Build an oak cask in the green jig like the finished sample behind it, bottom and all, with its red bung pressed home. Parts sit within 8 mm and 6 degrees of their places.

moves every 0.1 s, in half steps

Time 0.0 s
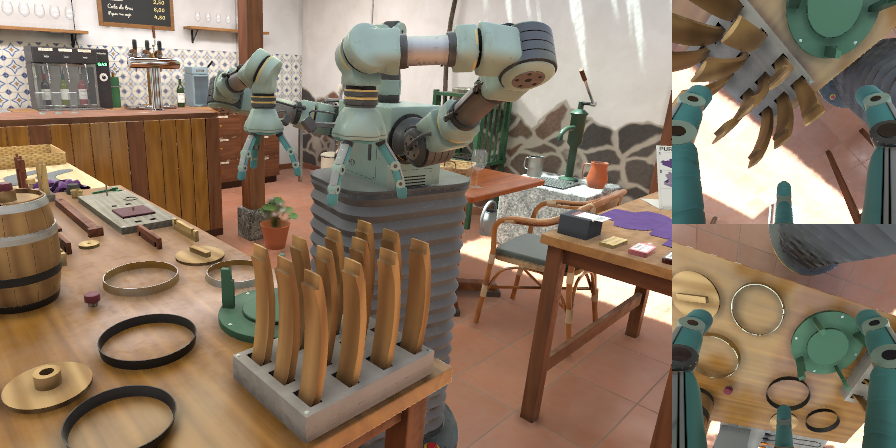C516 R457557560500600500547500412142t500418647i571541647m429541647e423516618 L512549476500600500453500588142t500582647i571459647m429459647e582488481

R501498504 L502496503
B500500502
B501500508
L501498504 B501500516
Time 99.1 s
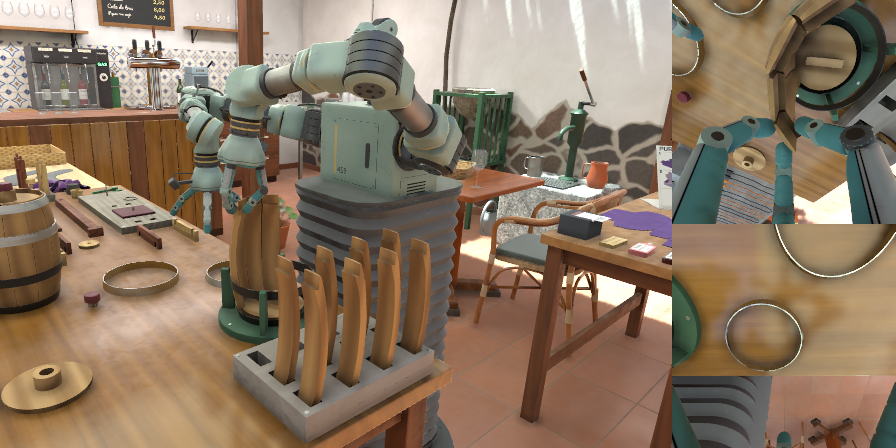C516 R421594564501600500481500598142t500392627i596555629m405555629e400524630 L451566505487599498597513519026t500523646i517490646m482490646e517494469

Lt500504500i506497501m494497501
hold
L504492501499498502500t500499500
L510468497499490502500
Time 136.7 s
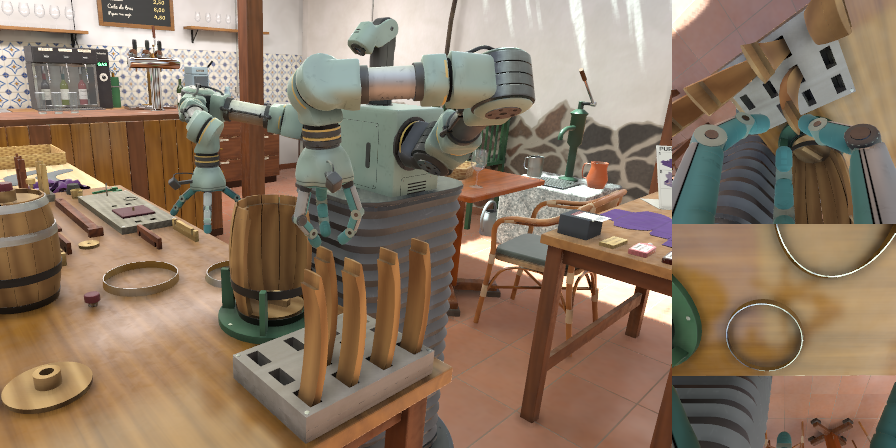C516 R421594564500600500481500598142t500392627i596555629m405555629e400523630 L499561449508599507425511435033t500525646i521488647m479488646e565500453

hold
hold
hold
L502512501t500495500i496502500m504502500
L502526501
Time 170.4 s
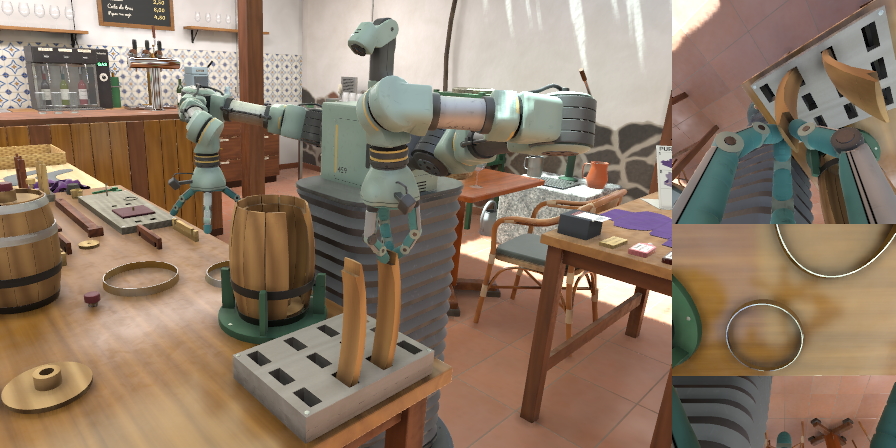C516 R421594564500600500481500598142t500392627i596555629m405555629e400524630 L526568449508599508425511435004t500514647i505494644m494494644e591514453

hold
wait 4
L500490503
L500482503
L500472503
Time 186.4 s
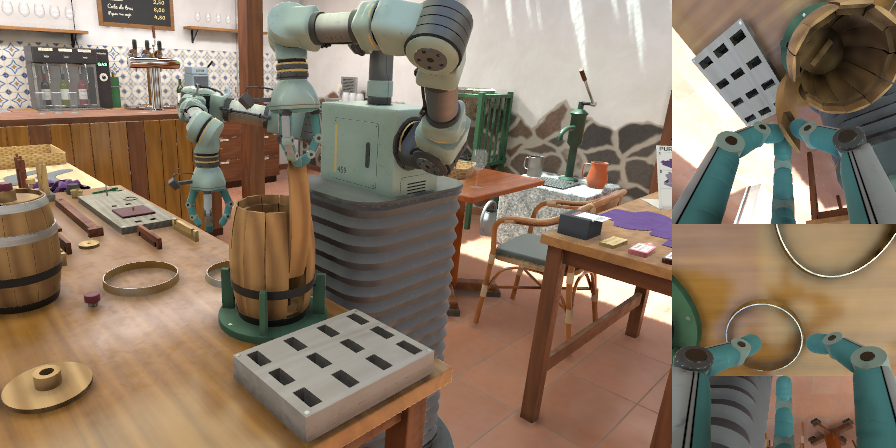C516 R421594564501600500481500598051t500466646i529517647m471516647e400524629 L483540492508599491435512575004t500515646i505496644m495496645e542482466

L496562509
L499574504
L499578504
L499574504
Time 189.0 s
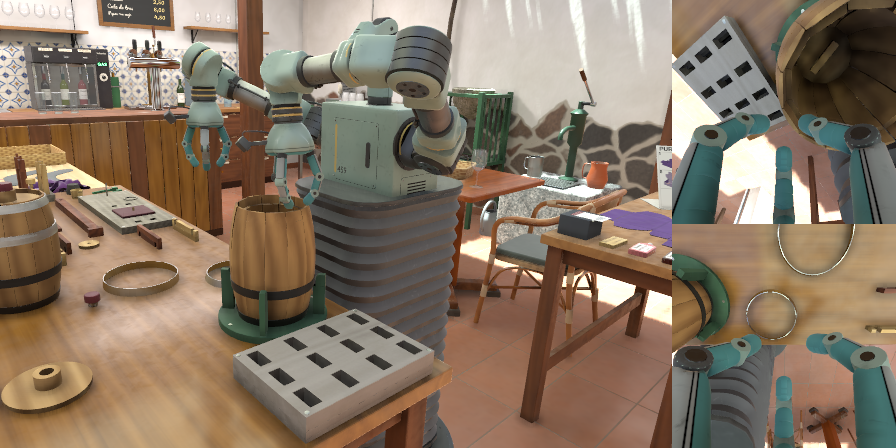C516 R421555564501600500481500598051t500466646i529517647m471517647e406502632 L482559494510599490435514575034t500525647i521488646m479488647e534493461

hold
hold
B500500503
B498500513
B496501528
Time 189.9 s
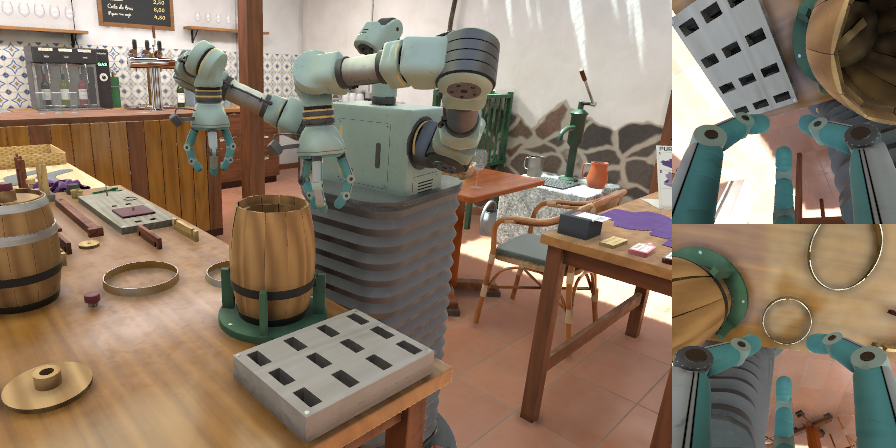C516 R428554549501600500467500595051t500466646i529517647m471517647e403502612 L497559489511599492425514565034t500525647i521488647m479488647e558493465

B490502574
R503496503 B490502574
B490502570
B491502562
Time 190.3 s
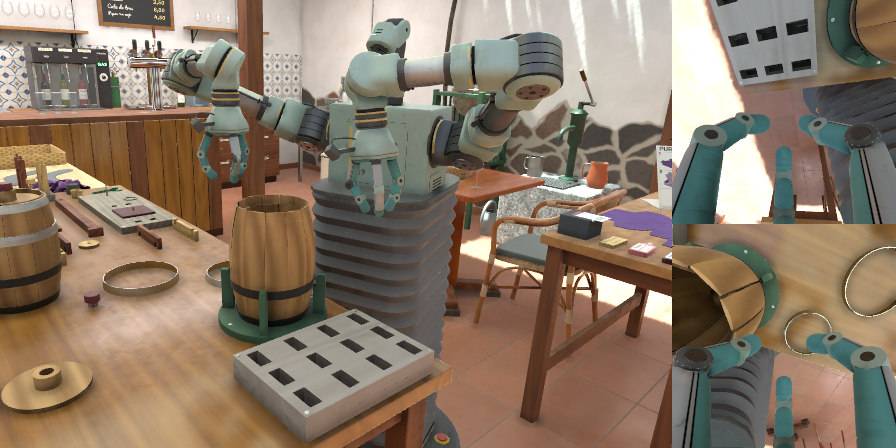C516 R442554530500600501448500585051t500466646i529517647m471517647e404502586 L523559486512599494413514548034t500525647i521488647m479488647e586493475

B493501553
B495501541
B497501527
B499501512
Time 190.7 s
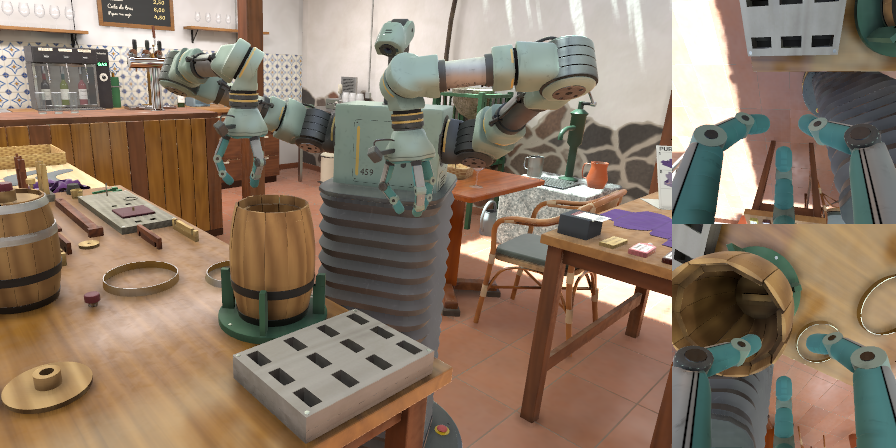C516 R454554518500600501435500576051t500466646i529517647m471517647e407502570 L540559487513599496407513534034t500525647i521488647m479488647e602493484

B500500509
B501499518
B501498534
B502498548
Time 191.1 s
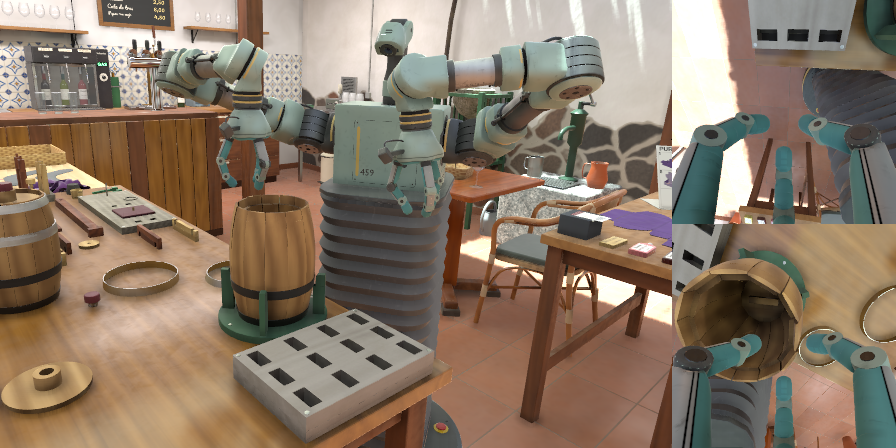C516 R457554513500600501431500573051t500466646i529517647m471517647e408502563 L545559487514599497405514529034t500525647i521488647m479488647e607493488

B503497559
B504497567
B504497572
R501498502 B504497574
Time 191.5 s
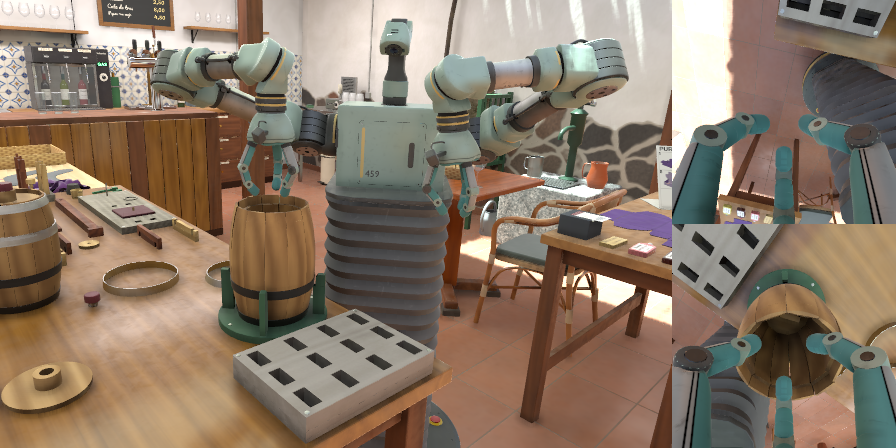C516 R472554498500600501419500558051t500466646i529517647m471517647e414502537 L564559489514599499401514510034t500525647i521488647m479488647e624493501

B503497572
B503497567
B503497558
B502498547
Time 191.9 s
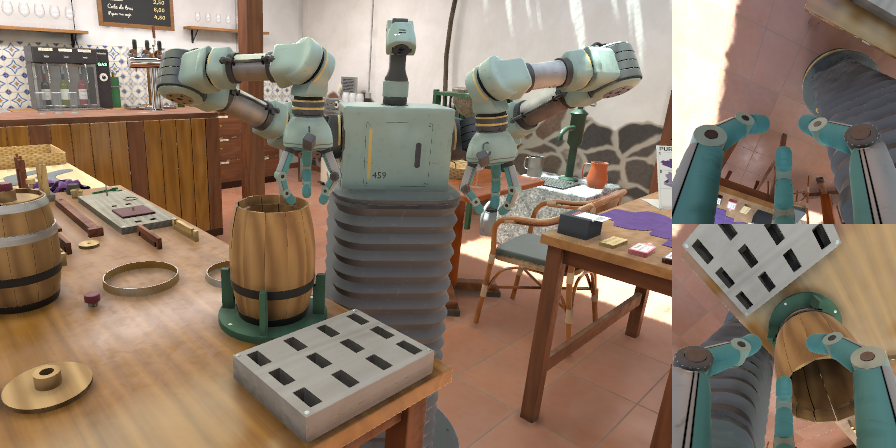C516 R490554485500600501409500541051t500466646i529517647m471517647e426502512 L582559495513599502401514490034t500525647i521488647m479488647e639493519

B502499534
B501499519
hold
hold
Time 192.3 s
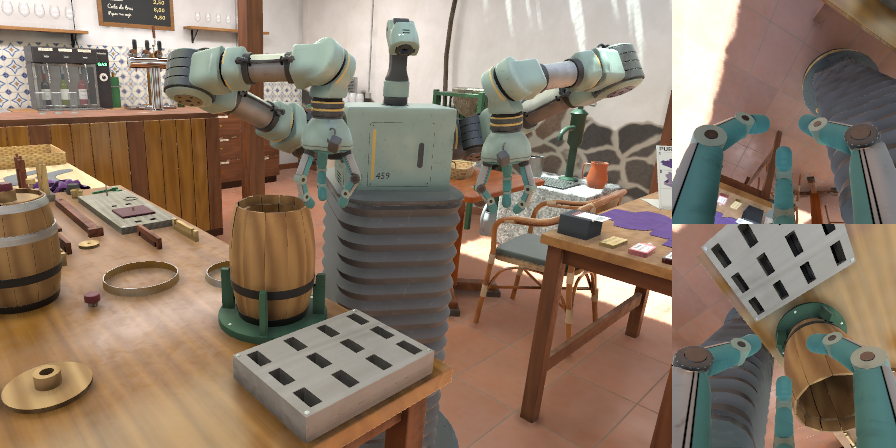C516 R497554481500600501406500535051t500466646i529517647m471517647e431502504 L588559497513599503402514483034t500525647i521488647m479488647e643493525

hold
hold
hold
hold
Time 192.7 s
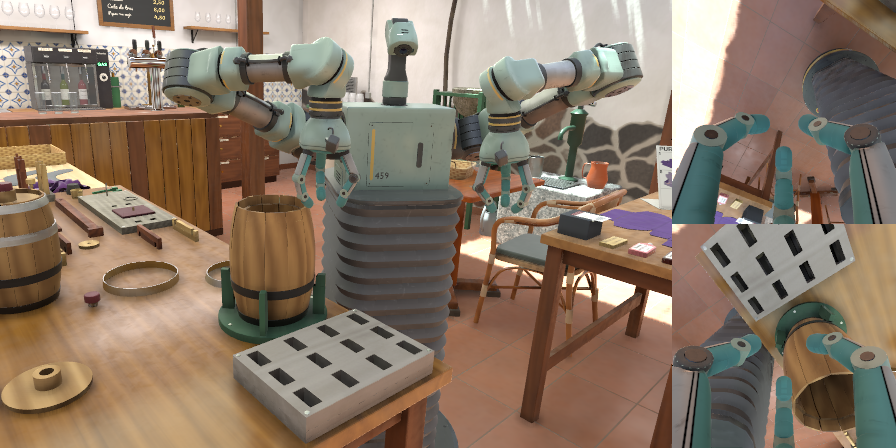C516 R496554482500600501406500535051t500466646i529517647m471517647e431502504 L587559497513599503402514484034t500525647i521488647m479488647e643493525

E495500
E475500
E443500
E409500
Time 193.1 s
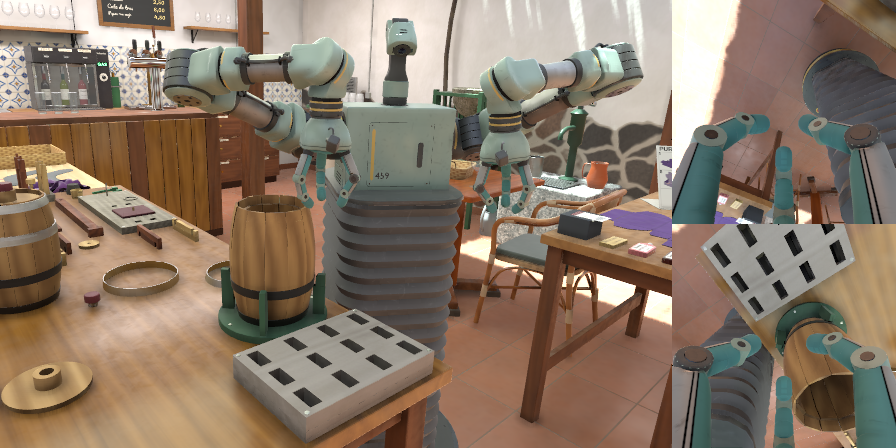C516 R497554482500600501406500535051t500466646i529517647m471517647e431502504 L587559497513599503402514484034t500525647i521488647m479488647e643493525

E380500
E363500
E359500
E369500
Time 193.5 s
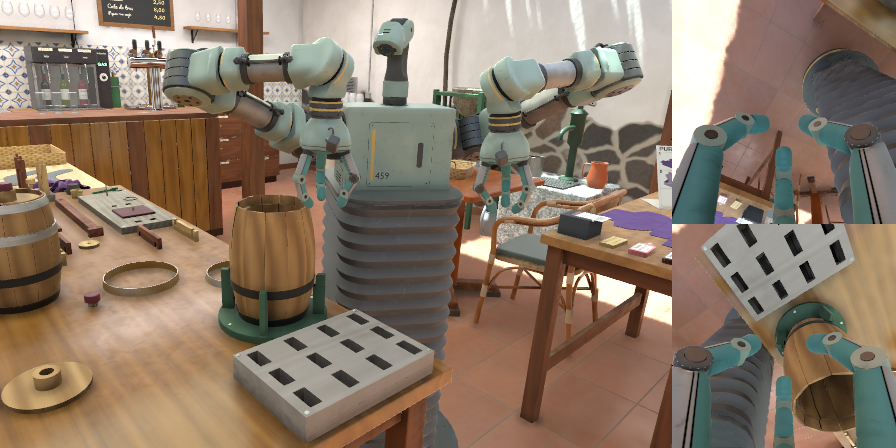C516 R497554482500600501406500535051t500466646i529517647m471517647e431502504 L587559497513599503402514484034t500525647i521488647m479488647e643493525

E392500
E426500
hold
hold
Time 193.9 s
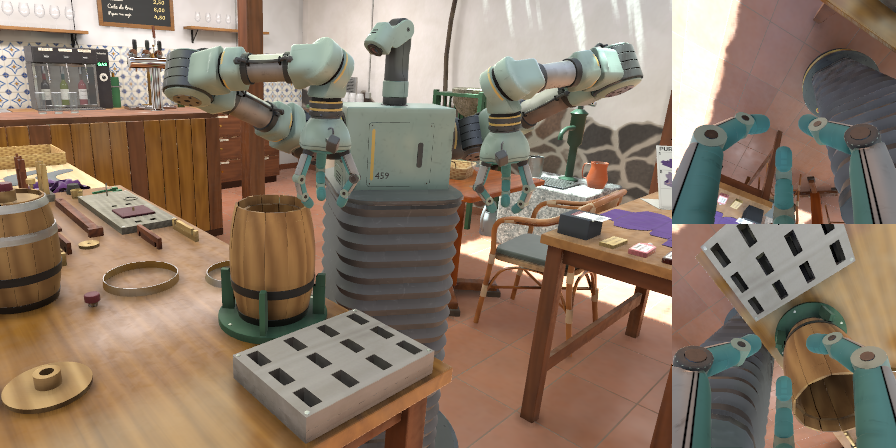C516 R497554482500600501406500535051t500466646i529517647m471517647e431502504 L587559497513599503402514484034t500525647i521488647m479488647e643493525

hold
hold
hold
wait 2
R466498489497506500500
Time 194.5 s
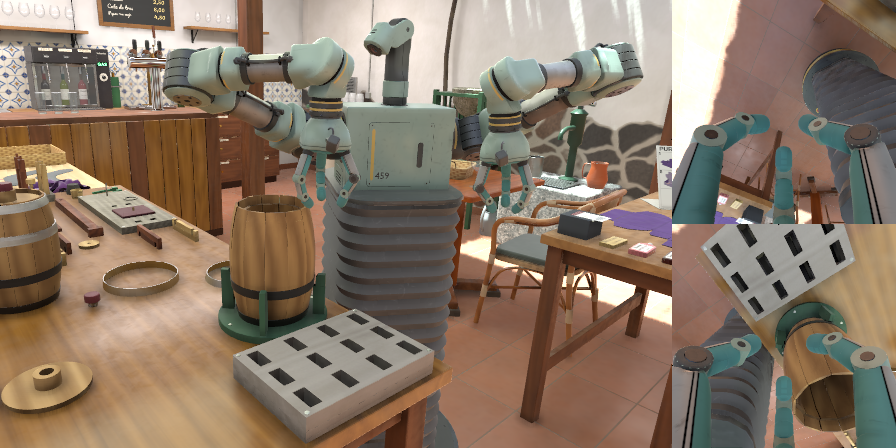C516 R497554482500600501406500535051t500466646i529517647m471517647e431502504 L587559497513599503402514484034t500525647i521488647m479488647e643493525

R430498475496512499500
R389498459493518500500
R367502453493522500500
R357512449490524500500
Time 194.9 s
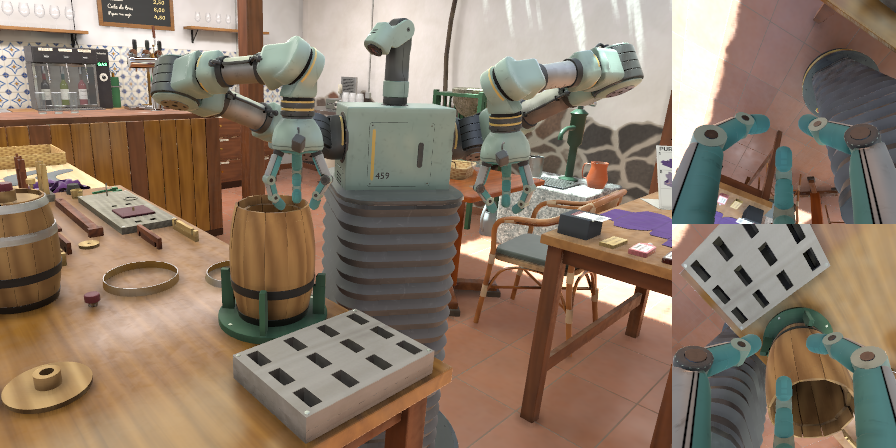C516 R481554475500600497410501543051t500466646i529517647m471517647e421506512 L587559497513599503402514484034t500525647i521488647m479488647e643493525

R359526447490526503500
R363542448489526505500
R367556449489526505500
R371566451489524505500
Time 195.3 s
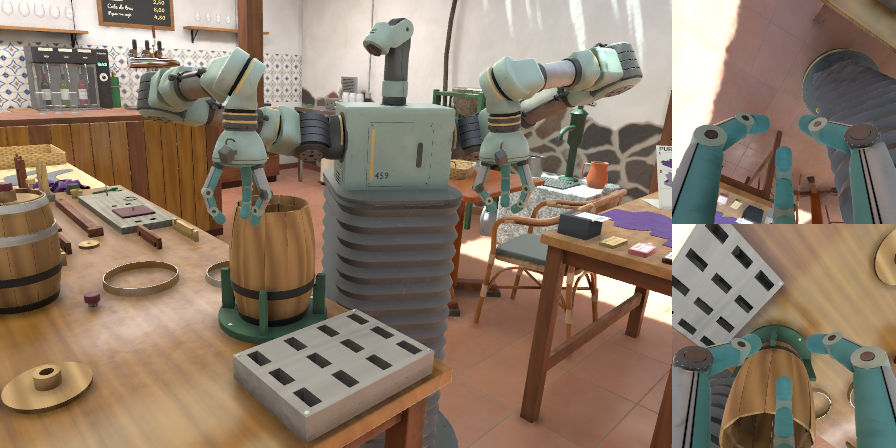C516 R457561466499600492417503556051t500466646i529517647m471517647e410514521 L587559497513599503402514484034t500525647i521488647m479488647e643493525

R371572454491524506500
R373574455491524506500
R374576453491526506500
R374574453489526505500
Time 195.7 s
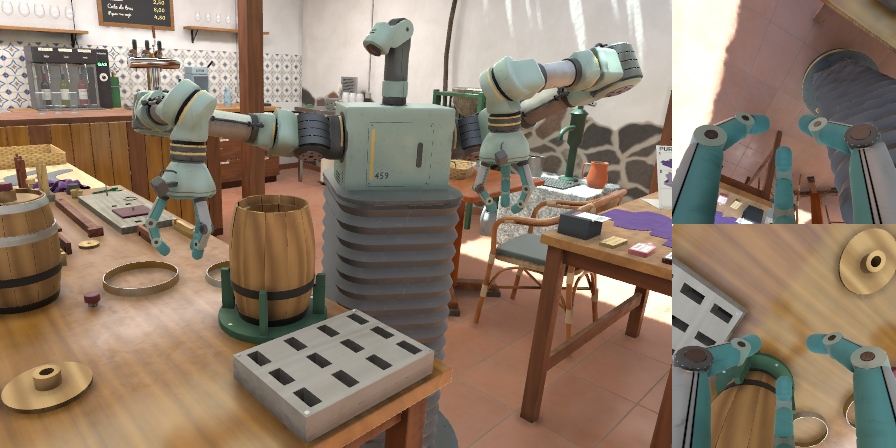C516 R435574457495599488426504567051t500466646i529517647m471517647e405523527 L587559497513599503402514484034t500525647i521488647m479488647e643493525

R375574452489524505500
R374574453489524505500e497522500
R374574453489524505500
R374574453489526505500
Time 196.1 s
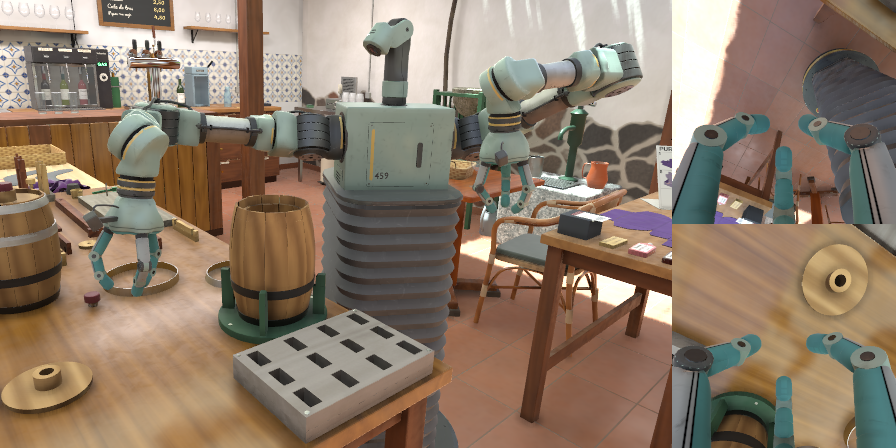C516 R413588448491598484437507577051t500466646i529517647m471517647e404528528 L587559497513599503402514484034t500525647i521488647m479488647e643493525

R375574452489526505500
R376572450489524505500
R381570451489524505500
R397560459490520503500
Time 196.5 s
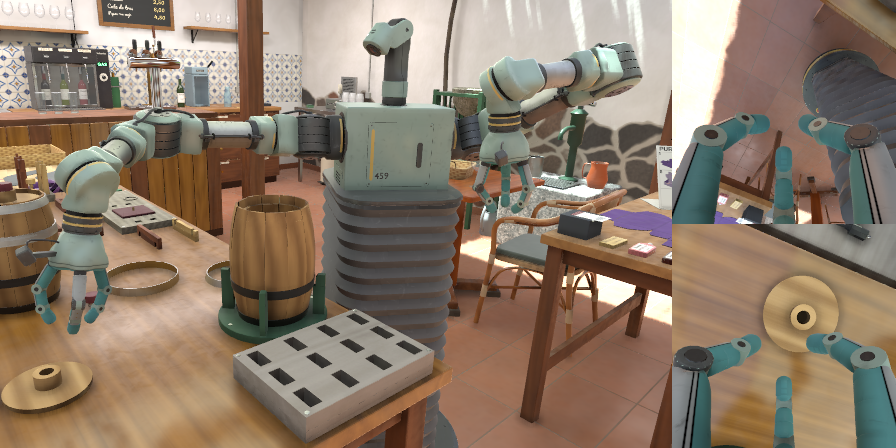C516 R390601440486597481449509585051t500466646i529517647m471517647e407532521 L587559497513599503402514484034t500525647i521488647m479488647e643493525

R421546469492516504500
R455526481
R481508492496504502500
R498498499
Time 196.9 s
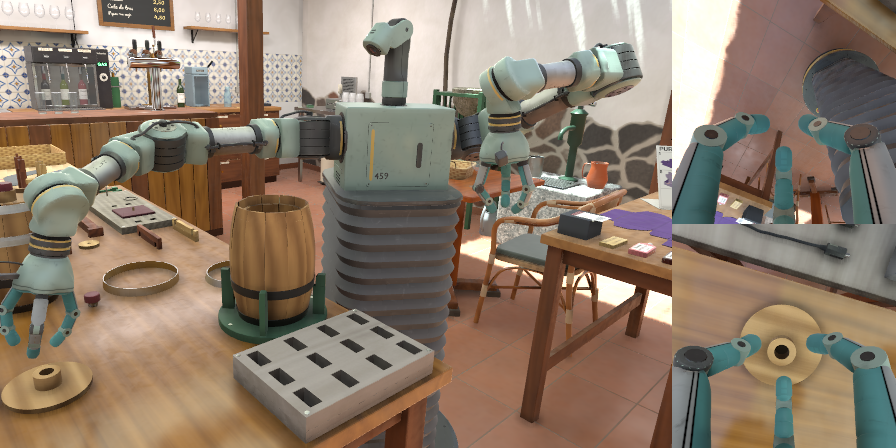C516 R380608436483596479455511588051t500466646i529517647m471517647e412537514 L587559497513599503402514484034t500525647i521488647m479488647e643493525

hold
hold
hold
hold
hold
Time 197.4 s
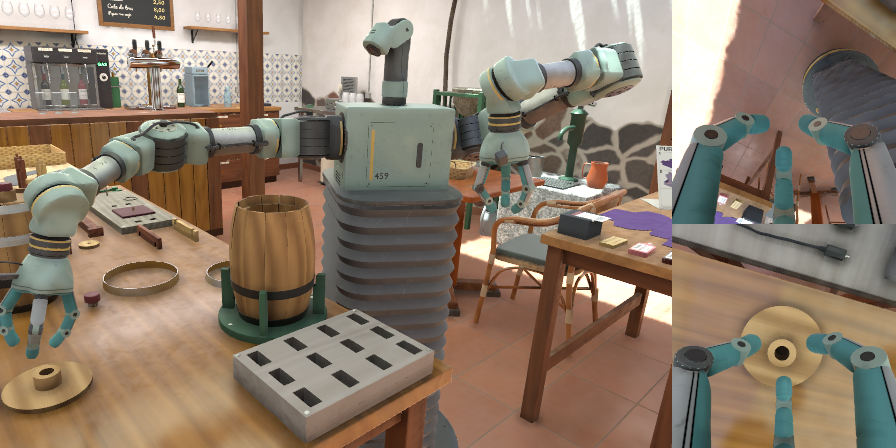C516 R379608435483596478455512588051t500466646i529517647m471517647e412537514 L587559497513599503402514484034t500525647i521488647m479488647e643493525

R505494503
hold
hold
hold
R506522509505500496500
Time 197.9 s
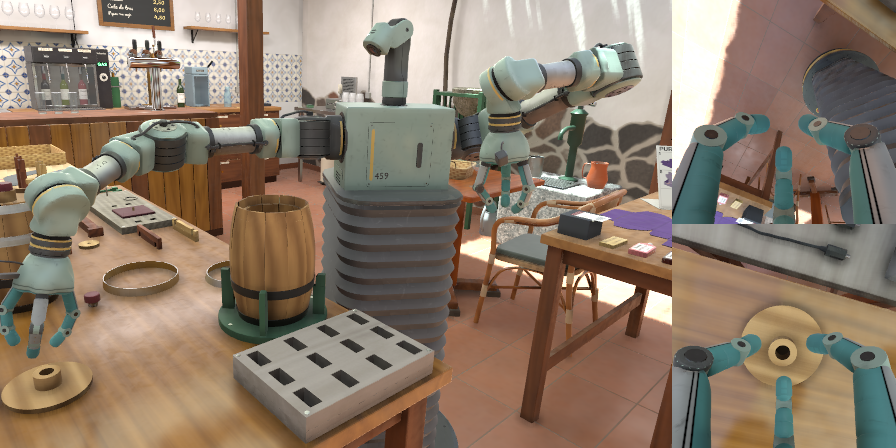C516 R380607435483596478455512588051t500466646i529517647m471517647e412537514 L587559497513599503402514484034t500525647i521488647m479488647e643493525

R511548515507500493500
R513564516510500492500
R511562512506500495500
R507556507
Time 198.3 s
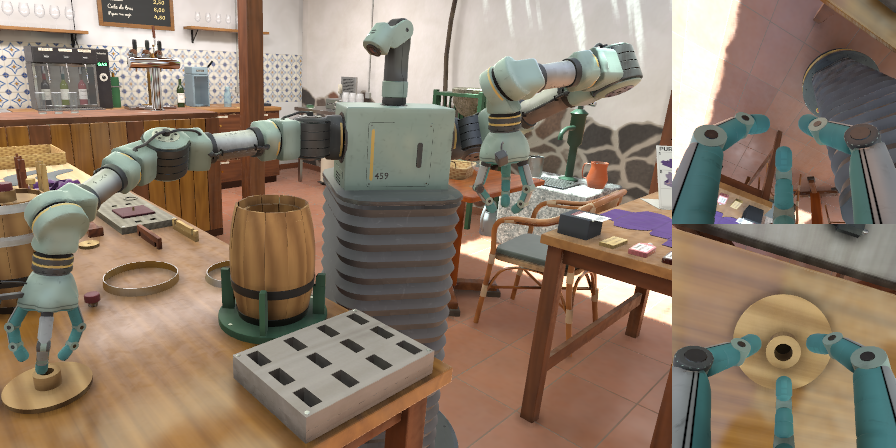C516 R381617437486598483455509589051t500466646i529517647m471517647e414541511 L587559497513599503402514484034t500525647i521488647m479488647e643493525

R504550508501502498500
R504532505
hold
hold
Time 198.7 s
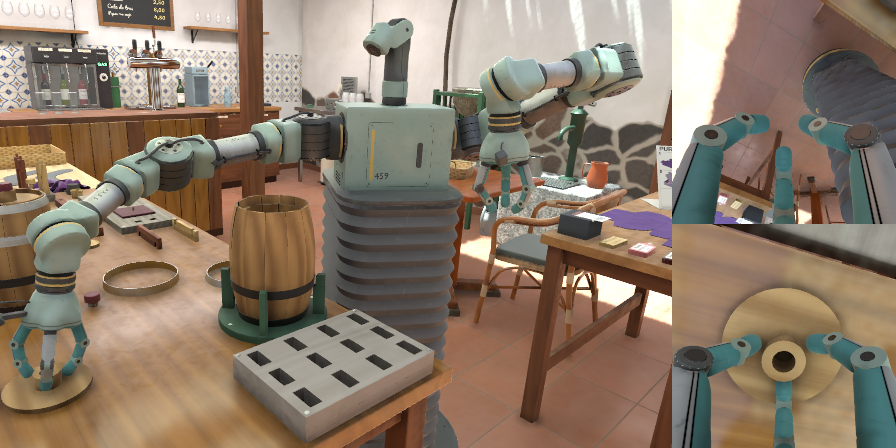C516 R381624438487598484456509589051t500466646i529517647m471516647e416545510 L587559497513599503402514484034t500525647i521488647m479488647e643493525

hold
Rm498501500
hold
Rt500508500i492496500m507496500
Rt500512500i489494500m509494500
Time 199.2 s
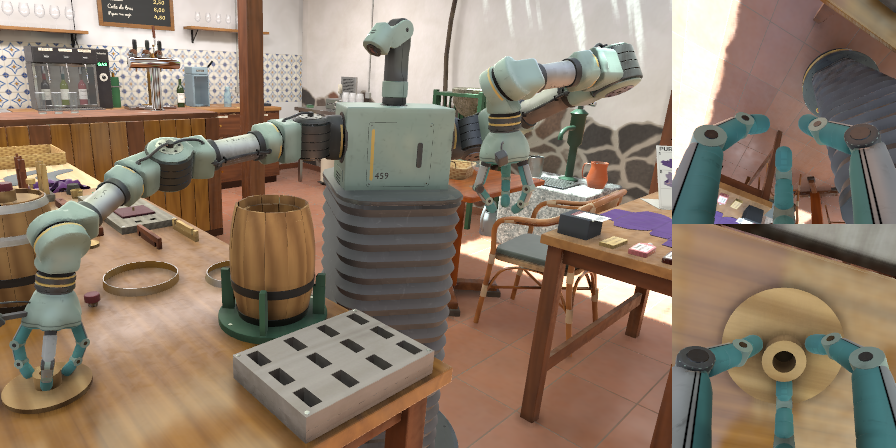C516 R381624438487598484456509589044t500470647i526515647m474515646e416546510 L587559497513599503402514484034t500525647i521488647m479488647e643493525

Rt500512500i489494500m509494500
Rt500503500i498499499m502499500
Rt500507496i489493494m509495495
Rt500515492i479487488m519489489
Rt500520490i473484484m525485485
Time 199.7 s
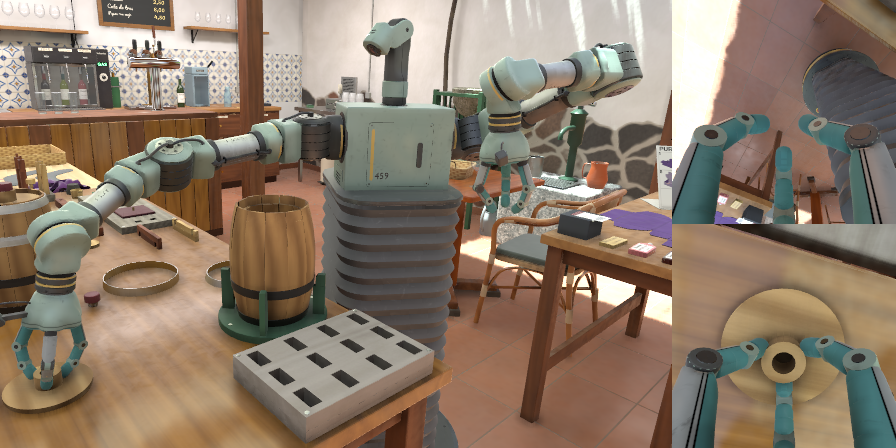C516 R381624438487598484456509589035t500475646i522513646m478513646e416546510 L587559497513599503402514484034t500525647i521488647m479488647e643493525

Rt500517492i477487487m521488488
R502488504t500513494i483489491m516491492
R502476504
R504454505
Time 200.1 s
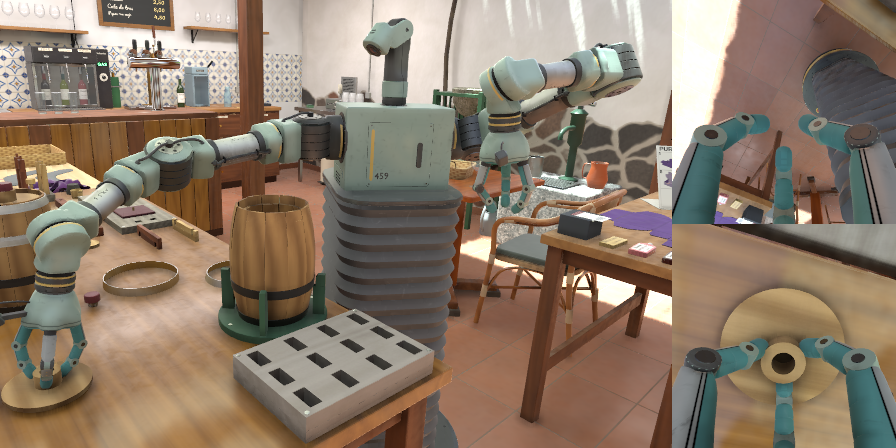C516 R381623438487598484456509589034t500474646i522513646m478513645e415545510 L587559497513599503402514484034t500525647i521488647m479488647e643493525

R509424509500502500500
R522402520500510500500
R542390534500520500500t500516494i480488490m518489491
R559386548500528500500t500518492i477486487m522487488
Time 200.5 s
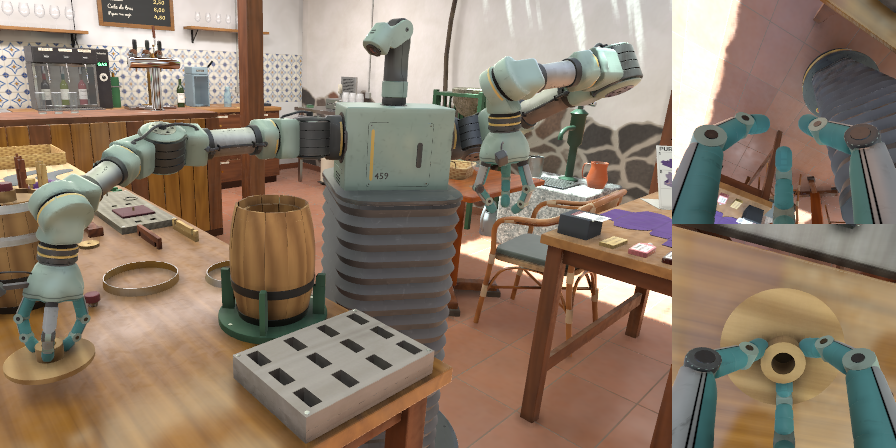C516 R384610440486598485461509591034t500474646i522513646m478513645e410536516 L587559497514599503402514484034t500525647i521488647m479488647e643493525

R571384559500534500500t500520491i475485486m523486487
R577380564500538500500
R581378566500542500500
R581376566500542500500
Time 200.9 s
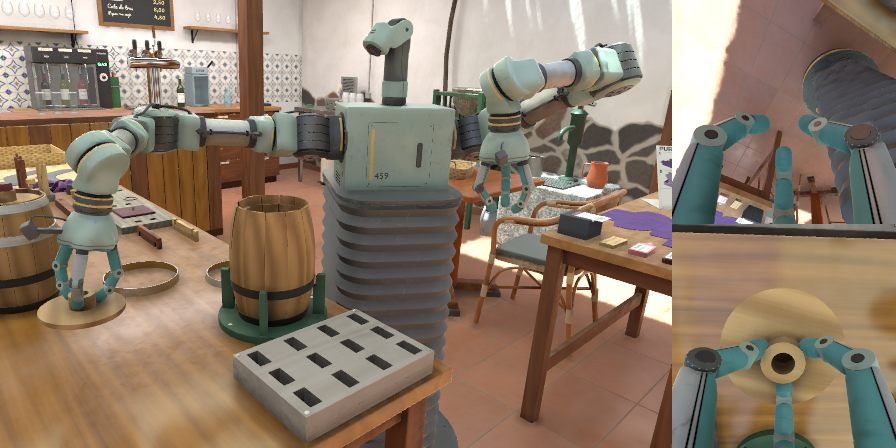C516 R396590450483598487481510598034t500475646i522513646m478512645e403530528 L587559497513599503402514484034t500525647i521488647m479488647e643493525

R581376566503542500500
R582376565503542500500e500460514
R582376565503542500500e506454502
R582376565500540500500e509448501
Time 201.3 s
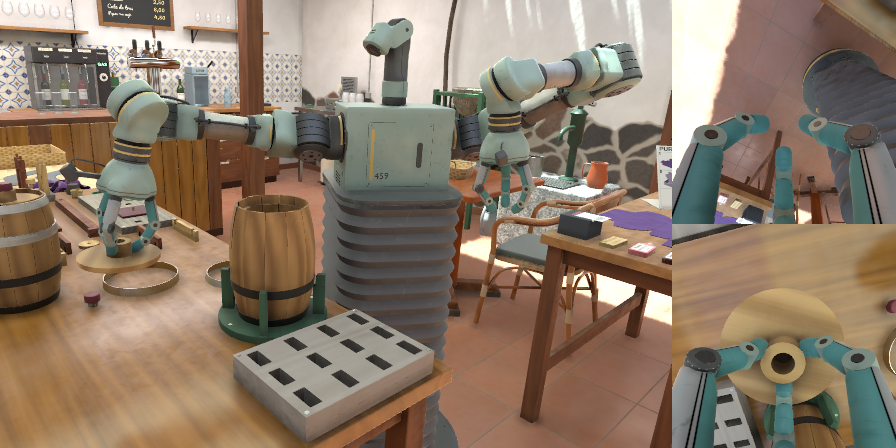C516 R410570460481598492505510599034t500475646i522513646m478512645e402524533 L587559497513599503402514484034t500525647i521488647m479488647e643493525

R584380568501542498500
R590390573503542500500
R602410581503544500500
R611438590503544500500e516450494
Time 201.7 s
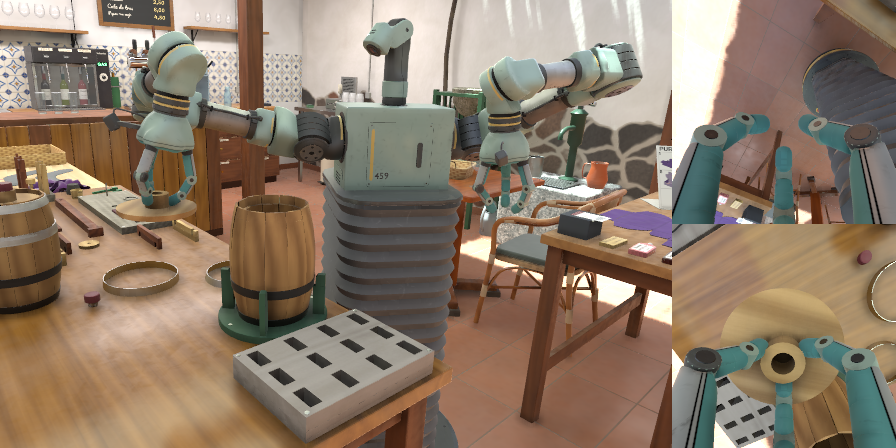C516 R424551472479598496529510595034t500475646i522513646m478512645e404515533 L587559497513599503402514484034t500525647i521488647m479488647e643493525

R619470595503544500500e513462495
R621494599503542500500e515474486
R623508600503542500500e516482477
R623514600501542498500e521490463
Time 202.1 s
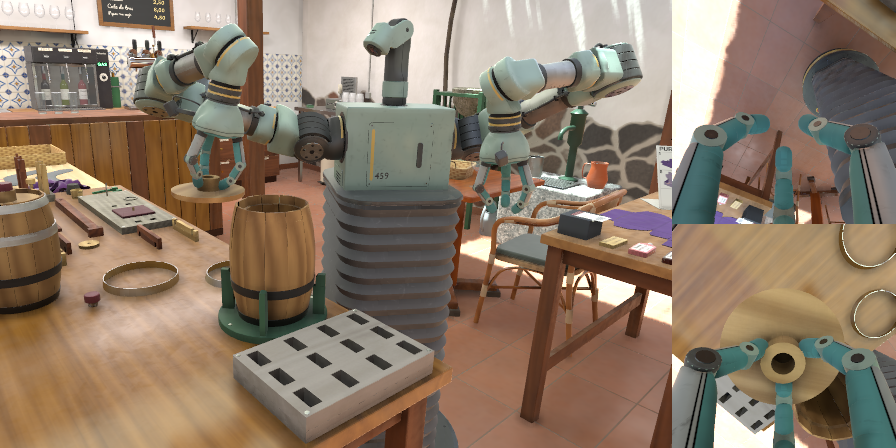C516 R442548486479598501550510586034t500475646i522513646m478512645e406511532 L587559497513599503402514484034t500525647i521488647m479488647e643493525

R623516600501542498500e529492447
R617518594504538498500e535498436
R601516583504532498500
R577512564504526498500
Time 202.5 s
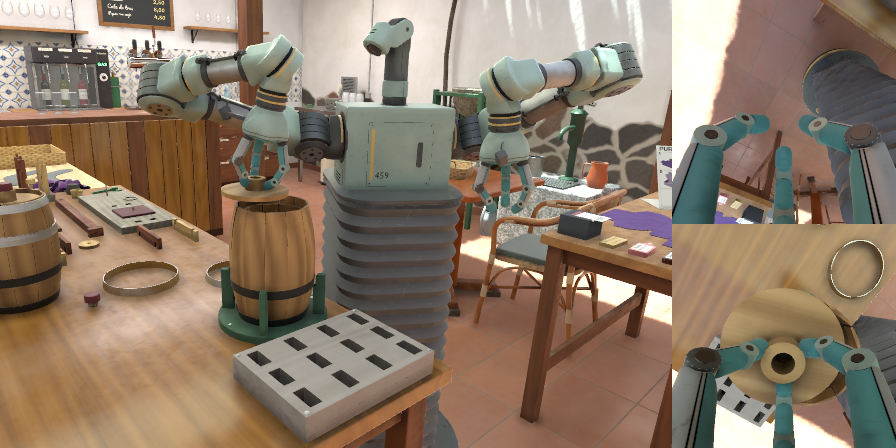C516 R463552504479598506570510571034t500475646i522513646m478512645e411509523 L587559497513599503402514484034t500525647i521488647m479488647e643493525

R547504540i476484486
R525500520
hold
hold
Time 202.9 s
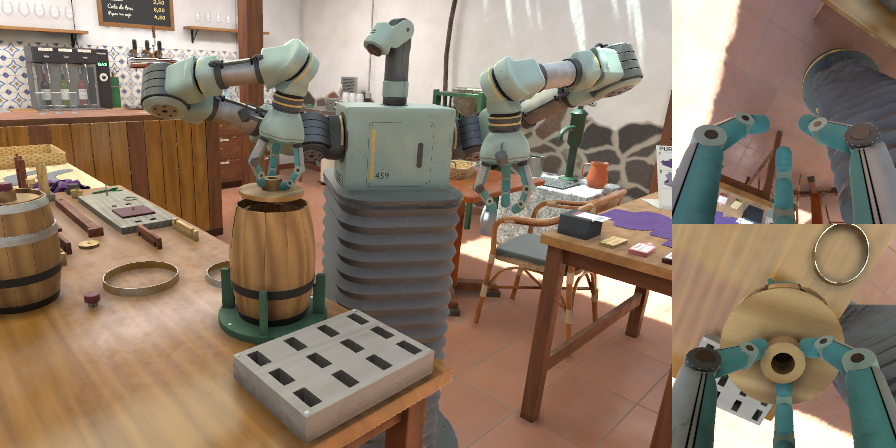C516 R469553509480598508575509566034t500475646i522512646m479512645e414510519 L587559497513599503402514484034t500525647i521488647m479488647e643493525

hold
R503508502
R505520503
R505526503
